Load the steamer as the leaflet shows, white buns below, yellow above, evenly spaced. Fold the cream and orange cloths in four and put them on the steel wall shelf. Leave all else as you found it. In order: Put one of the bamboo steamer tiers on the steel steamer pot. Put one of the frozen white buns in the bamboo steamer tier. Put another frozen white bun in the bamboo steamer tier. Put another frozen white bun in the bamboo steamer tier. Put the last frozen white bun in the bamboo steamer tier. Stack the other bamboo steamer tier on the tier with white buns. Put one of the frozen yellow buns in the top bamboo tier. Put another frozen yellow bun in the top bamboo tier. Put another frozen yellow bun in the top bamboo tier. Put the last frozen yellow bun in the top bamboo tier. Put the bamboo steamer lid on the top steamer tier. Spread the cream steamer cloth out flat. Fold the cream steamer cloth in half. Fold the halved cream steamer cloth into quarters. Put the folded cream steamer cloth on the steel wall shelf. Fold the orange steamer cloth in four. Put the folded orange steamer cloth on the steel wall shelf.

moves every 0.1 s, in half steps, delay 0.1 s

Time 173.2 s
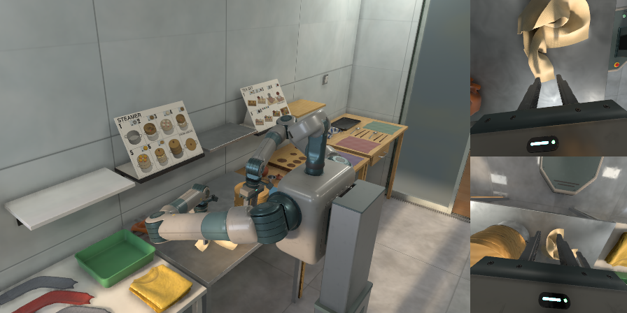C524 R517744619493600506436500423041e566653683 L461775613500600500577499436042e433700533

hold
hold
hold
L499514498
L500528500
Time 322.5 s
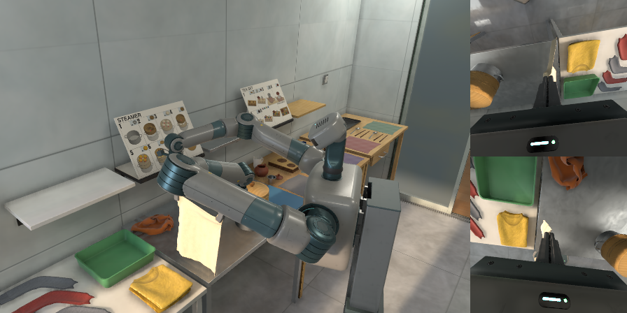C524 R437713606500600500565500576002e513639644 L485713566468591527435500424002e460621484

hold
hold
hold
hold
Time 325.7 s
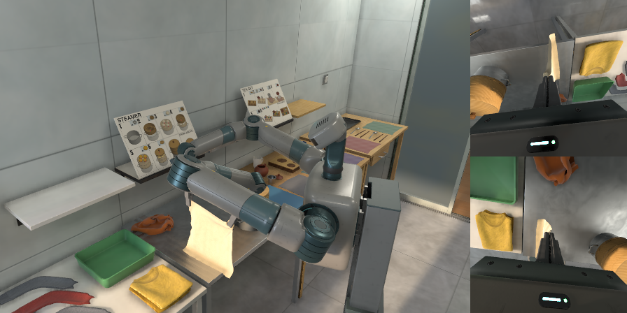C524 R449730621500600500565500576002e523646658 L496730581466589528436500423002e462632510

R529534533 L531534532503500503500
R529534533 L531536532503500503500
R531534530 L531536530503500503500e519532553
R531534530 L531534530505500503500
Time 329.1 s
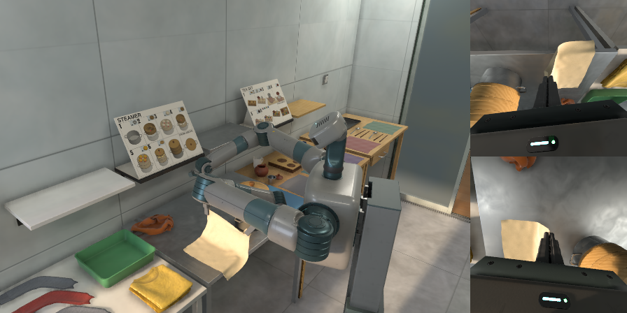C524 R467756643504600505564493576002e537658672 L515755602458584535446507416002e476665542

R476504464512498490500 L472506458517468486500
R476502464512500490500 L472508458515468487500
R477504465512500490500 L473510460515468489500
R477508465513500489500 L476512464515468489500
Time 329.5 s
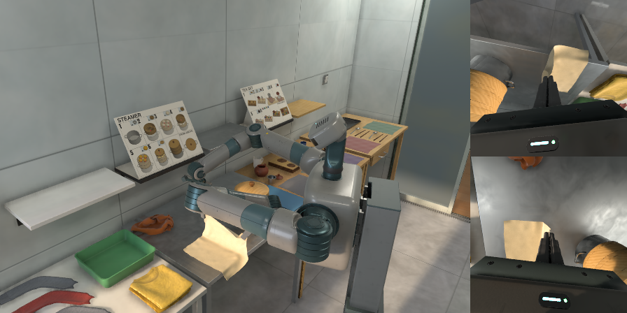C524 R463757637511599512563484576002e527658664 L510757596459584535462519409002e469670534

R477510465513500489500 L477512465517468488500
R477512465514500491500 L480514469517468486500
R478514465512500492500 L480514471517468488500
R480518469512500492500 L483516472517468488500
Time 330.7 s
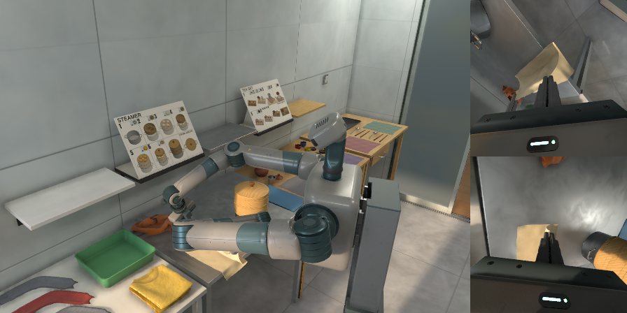C524 R450768621529590533558456569002e501671629 L498767581457583536527549417002e460696508

R486534477510500493500 L484534476517468488500
R486534477510498493500 L484536476517468488500
R487534479508498493500 L486538477517468488500
R488532481509498495500 L487536479517470488500
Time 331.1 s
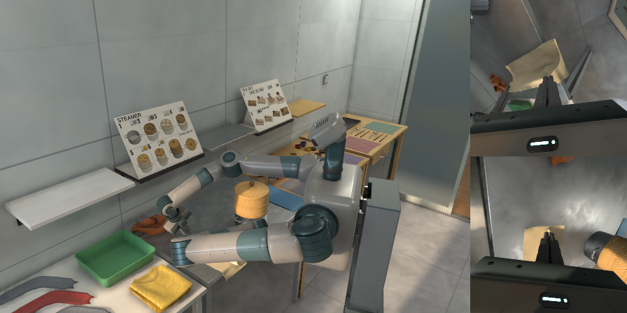C524 R447774617533586538555450566002e497679617 L495773577456582536546555430002e461705499

R489530485509500495500 L488534483515474489500
R491526486507500496500 L489528485514478491500
R494520487505500496500 L492522488510482493500
R499512492 L495514491509486495500
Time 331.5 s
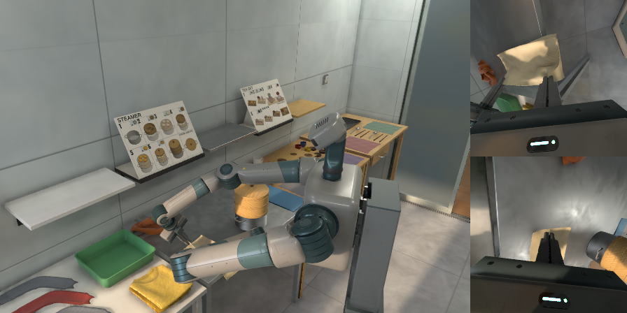C524 R445779615536584541554445564002e495686609 L493779574456582537558557442002e462711493

hold
hold
hold
hold
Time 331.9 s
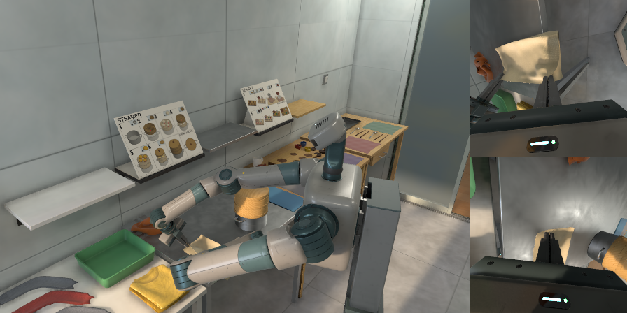C524 R445781613536583542553444564002e495688605 L492781573456582537563558448002e462714490

hold
R503498501502500499500 L503498501
R503498503 L503498503
hold
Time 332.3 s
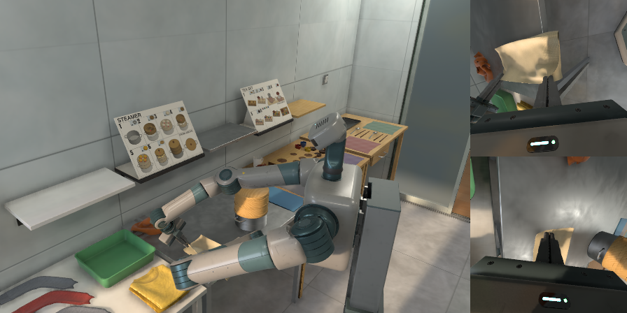C524 R444781614537583543553444564002e495688605 L492781573456582537563558448002e462714490

hold
hold
R504498501500500500514 L502500499500500500514
hold
hold
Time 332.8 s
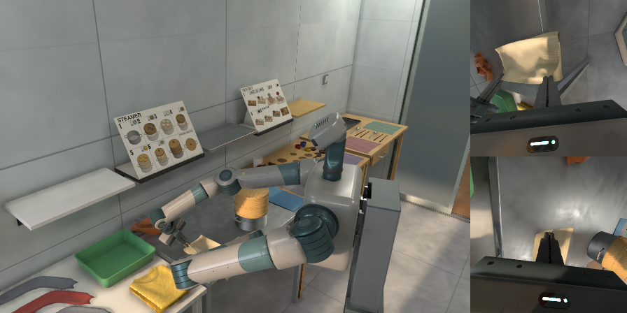C524 R444781614537583543553444563013e495689604 L492781574456582537563558448002e462714491

R504496499
hold
hold
hold
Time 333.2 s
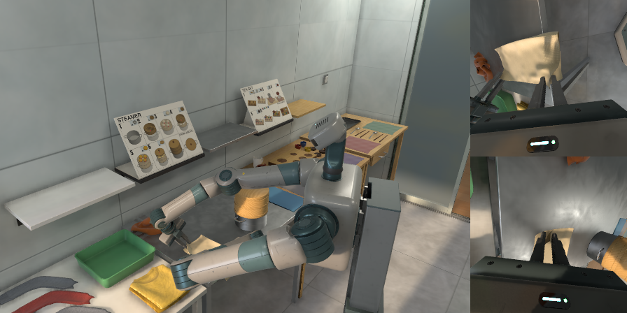C524 R445781614537582543553443563016e495689604 L492781574456582537563558448016e462714491

hold
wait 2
R498490492 L506494498
R490480482 L511492494
R481466473499500503500 L513486489
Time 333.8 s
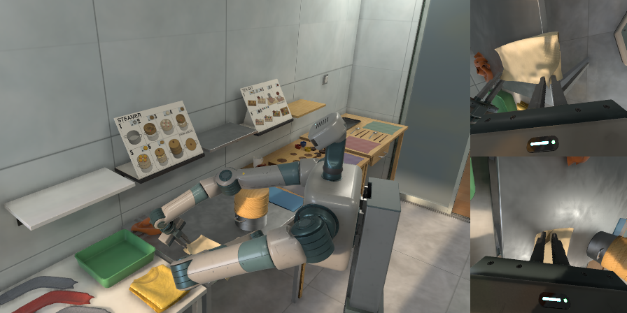C524 R444780613537583543553443563016e495689604 L493781574456582537563558448016e462714491

R477454465497500505500 L517484486
R475446466490504509500e493460492 L517482486
R482442468486506515500e497440530 L519482486
R498442480483512518500 L519482486
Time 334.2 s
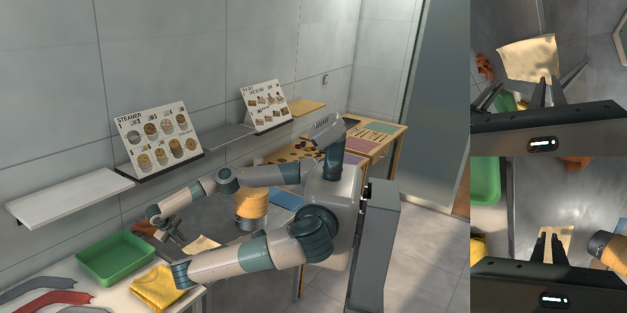C524 R439772607533586539556449565016e493682602 L495778571456582537563558448016e462714491

R520444490481516521500 L519482486
R540452502483520520500 L519484486
R553458508486522517500 L518484484e497492503
R561462512488524514500 L518482484e494484508
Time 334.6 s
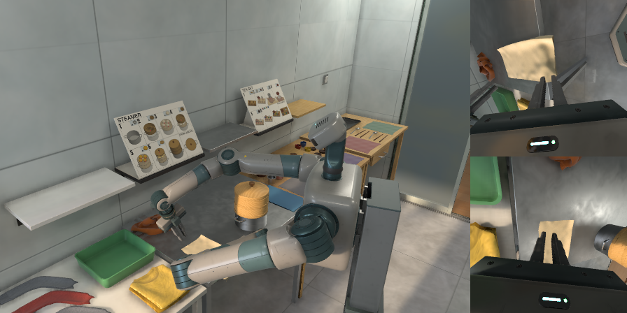C524 R443763606525593528568462562016e498668622 L498775568456582537563558448016e463714491

R561464512487524512500 L515482483e491478511
R561466514487524512500 L515482483e490472514
R561466514490524514500 L515482483e490472514
R561466514490524514500 L515482483e492472513
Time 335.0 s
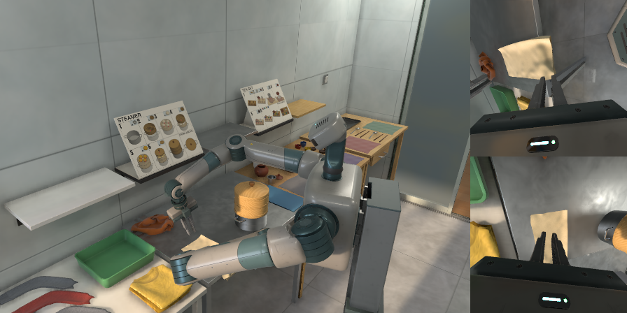C524 R453757609520596518580473554016e506660640 L501772565456582537563558448016e461710494

R561466514490524514500 L515482481e492472513
R561466514489524512500 L515482481e492472515
R559466515489524512500 L515482481e492472515
R554468512489522512500 L514484483e493470517
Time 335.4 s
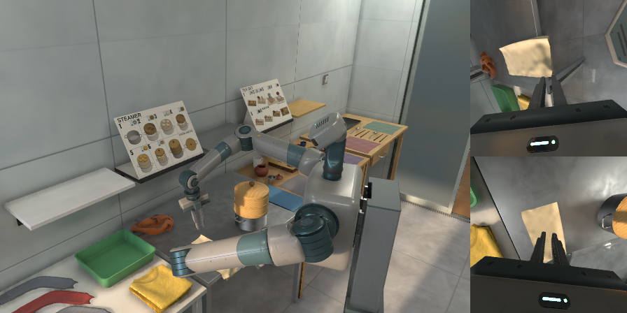C524 R462752611514598511588482545016e515656650 L503770563456582537563558448016e460707496

R548470512491518511500 L512486486e495472516
R538476509492514509500 L511488488e495472516
R529482506495512506500 L509490489e494474514
R518490503
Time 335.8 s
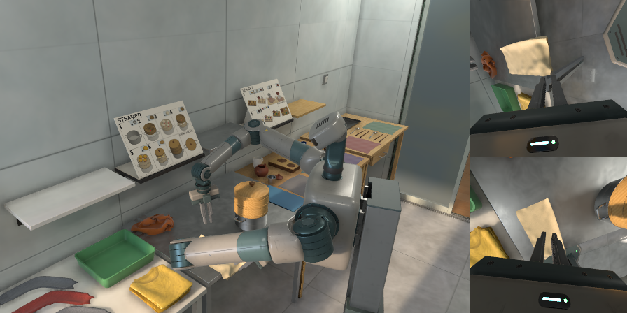C524 R470748613508600504593491536016e525652661 L505767560456582537563558448016e459702499

hold
hold
hold
hold
hold
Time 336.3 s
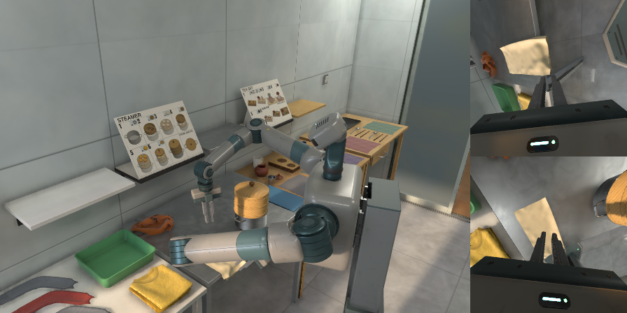C524 R472747614508600504594491534016e527651663 L505767560456582537563558448016e459700501

hold
R501498497
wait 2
B497502496
B488507484
R503496497 B477514467
B466522452
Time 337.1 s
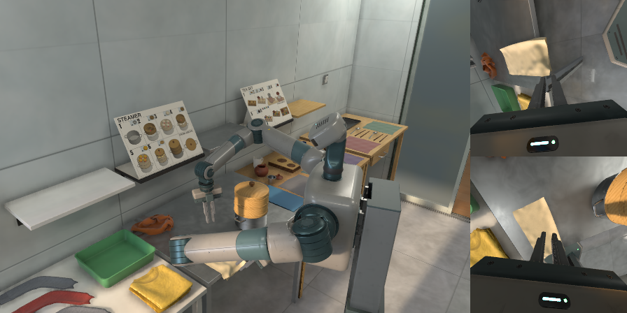C524 R474748615509600503594491532016e532651663 L507767560457582538562557446016e460701502

B458527441
B454529435
B455529435
B459527440
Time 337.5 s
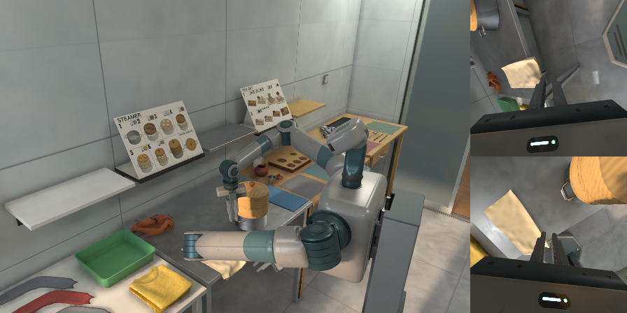C524 R509746616508600502599491513016e578651651 L530767556464582546550558436016e474701510

B466523450
B476516465
B488507482
hold
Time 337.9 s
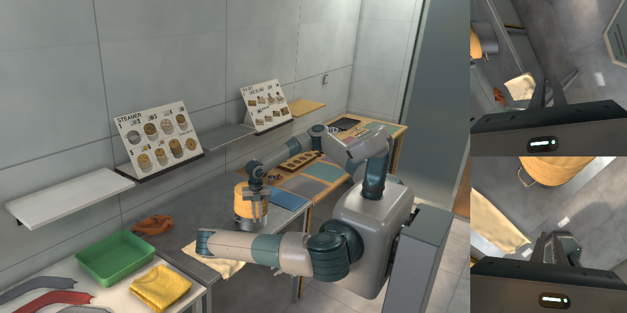C524 R529747614508600501600491501016e598652642 L543767552470582550542558430016e480700512

hold
hold
hold
hold
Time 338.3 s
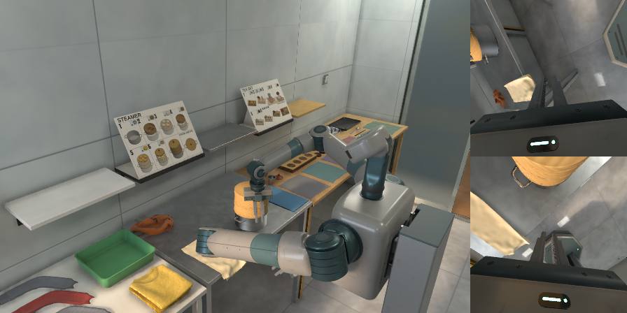C524 R530748615509600500600491500016e600652642 L543767553471582550541557429016e480700513

hold
hold
hold
hold
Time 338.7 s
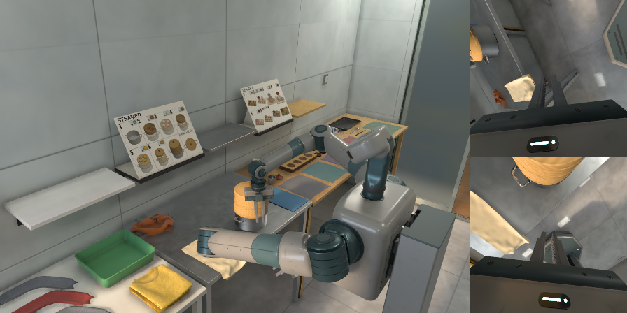C524 R531747614509600501600491500016e600651642 L544767552471582550541558429016e481701513

L503500495
L506504492497500499500
L508508487494502495500
L509514482491502492500e488492489
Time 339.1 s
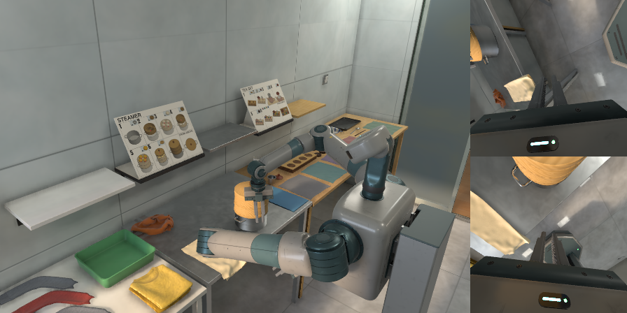C524 R531747614509600501600491500016e600651642 L544767552471582549541557429016e481701513

L514520477488502489500e485492486
L518526469485502486500e484490484
L521528462482502483500e483490480
L526532456479502479500e482492476
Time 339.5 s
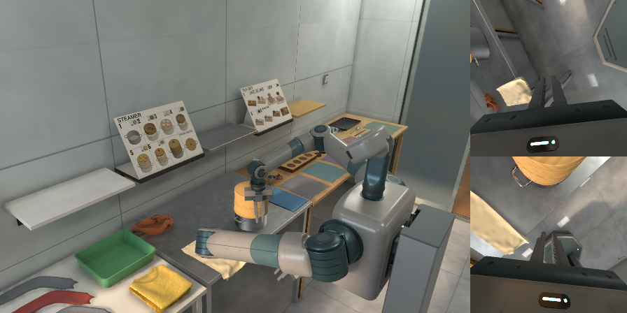C524 R531747614509600501600491500016e600651642 L546771549477587544544550425016e479700511

L532532448476500476500e480492475
L538532442472500471500e478492469
L543528436471498467500e475486468
L550522432470496463500e477488465
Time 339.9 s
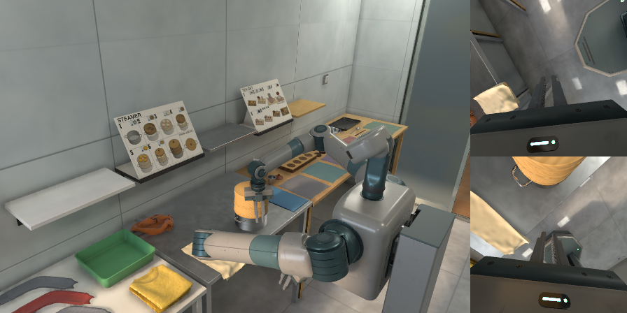C524 R531747614509600501600491500016e600651642 L551777540489594531549533419016e477699508

L557516429468492460500e474488464
L564508430467490456500e475488462
L571496432466486452500e472486458
L576482434467482450500e472484457
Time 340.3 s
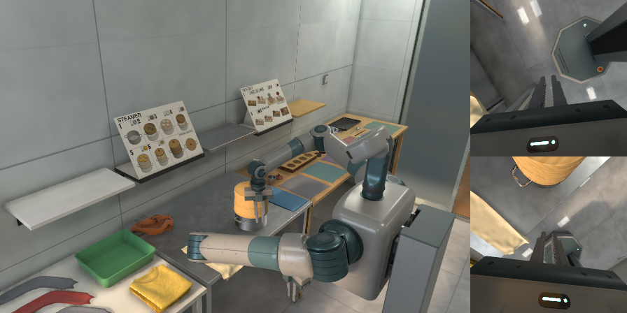C524 R531747614509600501600491500016e600651642 L561780529511599513556505418016e473698502

L581468443468478445500e470484453
L582454453469474443500e472484450
L583440470471468440500e474484450
L584426486472464438500e475488449
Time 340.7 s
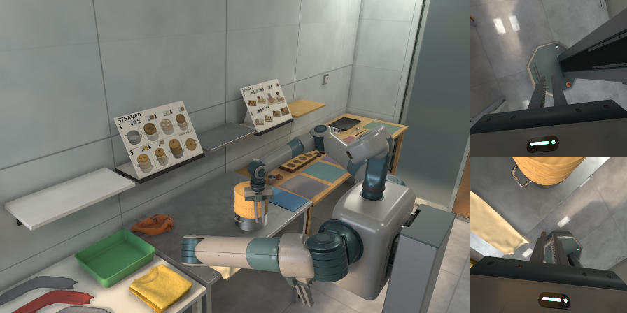C524 R531747614509600501600491500016e600651642 L574776518540591497562470427016e469696495

L580414506476458436500e477488448
L575404525478454436500e478492450
L564398543480450435500e483494453
L553396561482446436500e483500453
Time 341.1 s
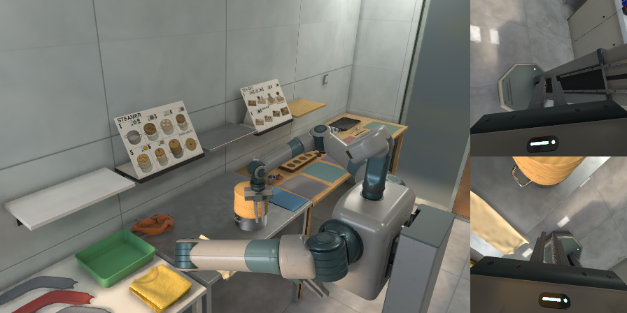C524 R530747614509600501600491500016e600651642 L588762518571570498560437450016e465694487

L539396576485444438500e489506457
L525400585485442440500e491514459
L508408592486440442500e497522463
L493418597487438445500
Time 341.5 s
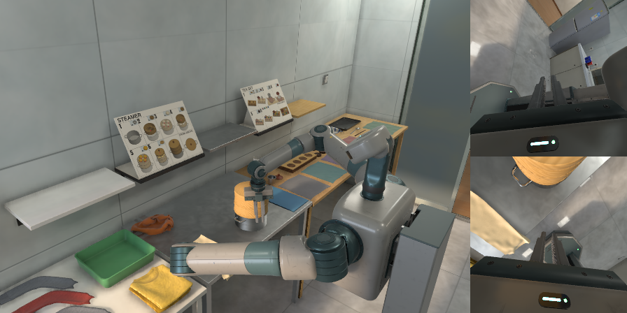C524 R530747614509600501600491500016e600651642 L595742532591536522541411478016e462694480

L477430600486436450500
L460444599485436452500
L442460596486434456500
L426476591485432461500
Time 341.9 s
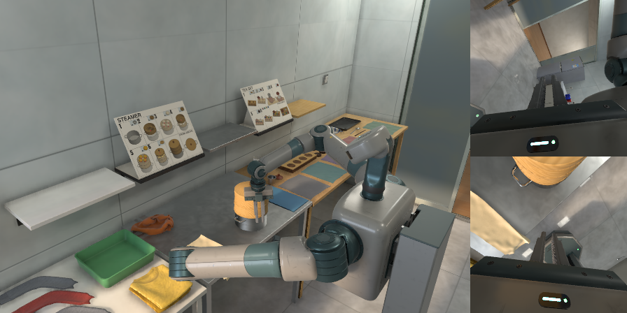C524 R530747614509600501600491500016e600651642 L592732547586515549520402496016e462696478

L412492580483432466500e508538472
L401510571482434470500e507532477
L391526560481434474500e506528479
L385540547478434478500e506528479
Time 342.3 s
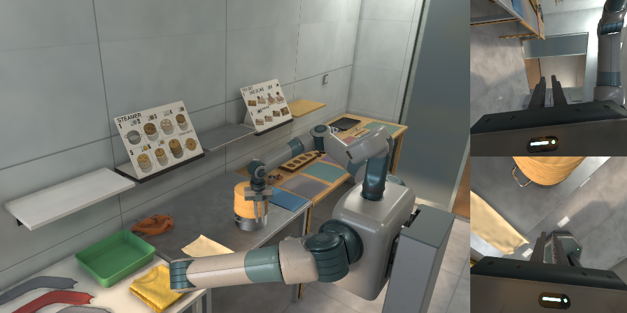C524 R530747614509600501600491500016e600651642 L577729563562506578497401510016e463703473

L382550533478436482500e507526481
L382558518477438486500e507524483
L384564505476440491500e508524485
L388568491475442495500e507522487
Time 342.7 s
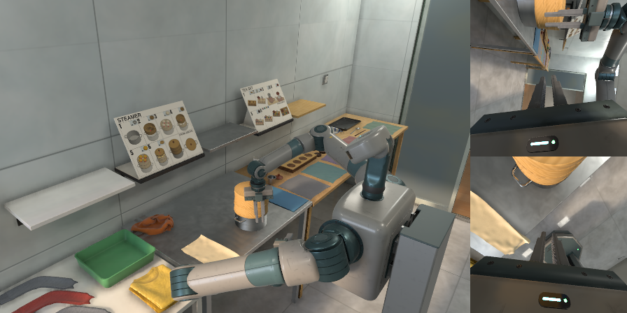C524 R530747614509600501600491500016e600651642 L554739570526513596478404519016e465708468

L393570479476446497500e507520487
L400568469477450499500e507518487
L408564460477452499500e507518489
L417560455477456501500e506516492
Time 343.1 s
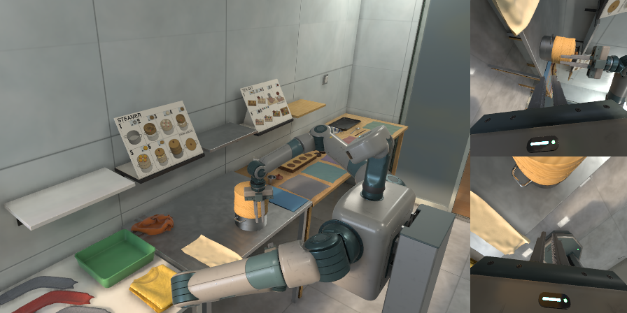C524 R530747614509600501600491500016e600651642 L537750568499525597470408524016e465710466

L426556452478460503500e504514492
L434550452480466504500e504510492
L443544451480468504500e505510494
L451538452483472505500e503510495
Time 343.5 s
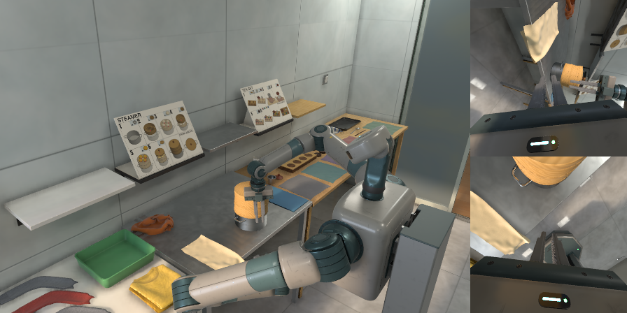C524 R530747614509600501600491500016e600651642 L522761559474538588464411528016e466713464

L459532456485476505500e503510497
L466526460487480504500e501506497
L473520467489484504500
L480514475490488503500
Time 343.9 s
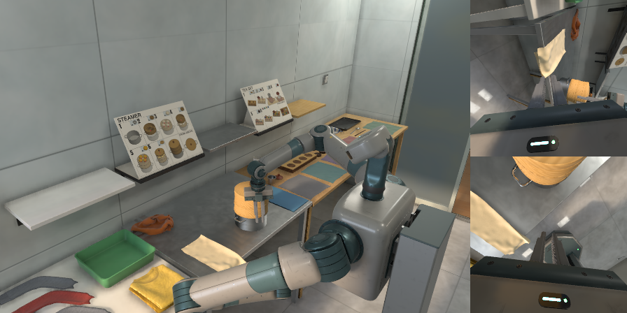C524 R530747614509600501600491500016e600651642 L514767552461545580462413531016e467715463

L486510483494492502500
L493504490
hold
hold
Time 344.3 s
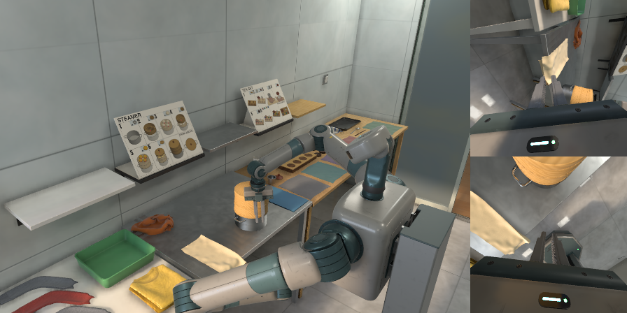C524 R530747614509600501600491500016e600651642 L512769549457547577462413532016e467716462

hold
R499506492501502508540 L500502500500500500540
R499514484502506514540 L497506503500500500540
R496524474503510524536 L492512509500500500540
R494530468503512530500 L489516512500500500540
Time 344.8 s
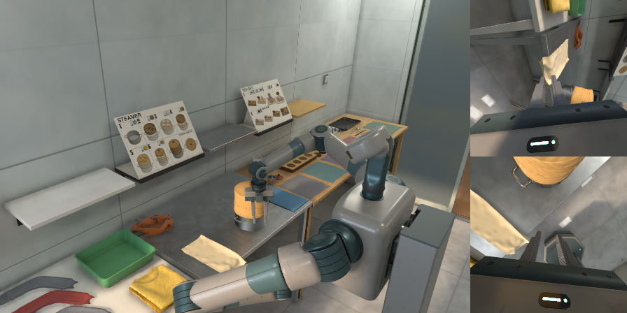C524 R530748613505600501600495499054e601652643 L511769549457548577461413532016e467716462

R493534464503512535500 L487518511500498500540
R493534464501512535500 L487518511500498500536e498494507
R492534463501514537500 L487518512
R494534462501514537500 L487518512
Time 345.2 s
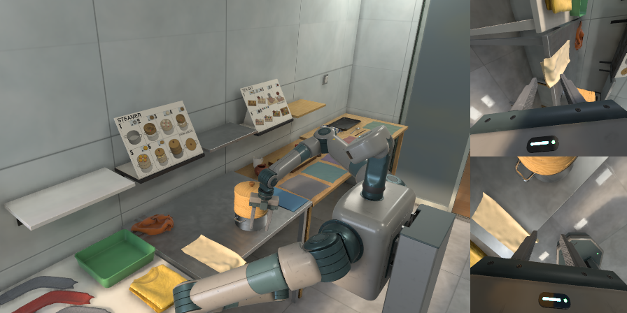C524 R529754608486599504599514491060e607656645 L509772551456548576461414532060e467716462

R494534462503514537500 L487520512
R493534464503514535500 L489520512
R491534465503514535500 L487518511
R490534468501514537500 L488518510
